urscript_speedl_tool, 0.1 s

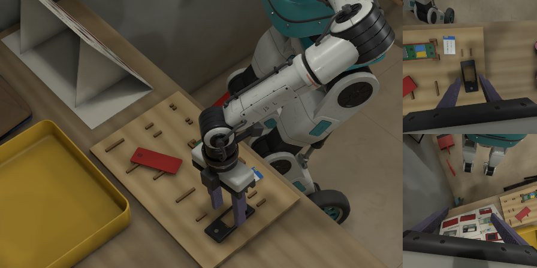R -180 947 1299, 0 100 0, 24 0 -97, 128. L 25 1206 731, 8 99 -8, 69 -11 -71, 55. Camera 2041, -2 79 61, 100 3 0

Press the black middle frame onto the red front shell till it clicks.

speedl(in_tool([0.000, 0.000, 0.000, 0.00, 0.00, 0.00]), a=5) # right
rq_move(0) # right
speedl(in_tool([-0.004, 0.000, 0.005, 0.00, 0.00, 0.00]), a=5) # left
rq_move(145) # left
